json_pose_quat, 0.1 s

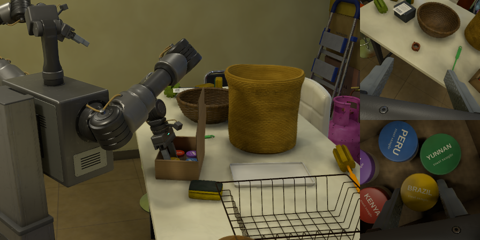R 454 -100 25, 15 -30 -94, -89 -46 0, 51. L 424 402 420, 78 -17 -60, -21 -98 1, 78. Base. Camera -706 -1352 800, 65 68 -34, 72 -70 -2
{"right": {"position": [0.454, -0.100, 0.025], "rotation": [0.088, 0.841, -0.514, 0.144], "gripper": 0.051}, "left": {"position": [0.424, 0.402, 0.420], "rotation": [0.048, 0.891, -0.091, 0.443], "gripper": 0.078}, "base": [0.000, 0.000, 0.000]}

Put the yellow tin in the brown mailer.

{"right": {"position": [0.454, -0.100, 0.024], "rotation": [0.087, 0.841, -0.514, 0.144], "gripper": 0.066}}
